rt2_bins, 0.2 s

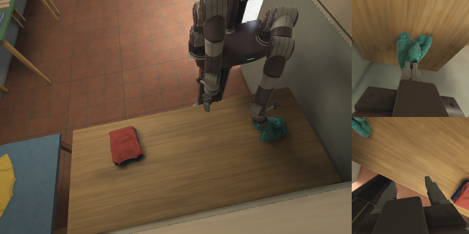R 343 -193 1183, 7 6 -100, 65 -76 0, 70. L 451 92 1061, 0 44 -90, -100 -1 0, 5. Base. Camera 813 -404 2073, -44 1 -90, 18 98 -7

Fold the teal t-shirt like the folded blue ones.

0 129 128 130 128 128 128 66 128 128 130 128 128 128 243 128 128 128
